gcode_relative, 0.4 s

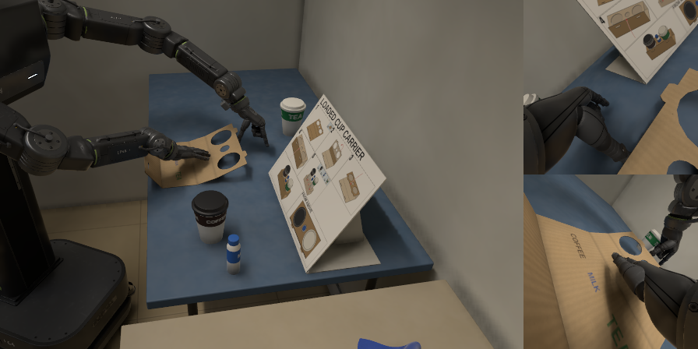R 468 227 753, 5 13 -99, 37 92 14, 26, tips 47 87 63, 22 121 81, 4 130 85, -15 122 82, -33 101 74. L 639 382 809, 1 -20 -98, -97 -22 3, 58, tips 11 9 104, 13 -88 104, 6 -37 62, -8 -34 56, -18 -33 49. Base. Camera 1059 -785 1550, -26 78 -57, 94 34 4

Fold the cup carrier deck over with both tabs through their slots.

T1 G91 G1 X0.0 Y0.0 Z0.0 A0.0 B0.0 C0.0 S24.8
T2 G91 G1 X-24.7 Y-16.9 Z33.4 A4.1 B1.7 C0.1 S61.4
T2 M100 (thumb) 1.6 1.0 -0.7
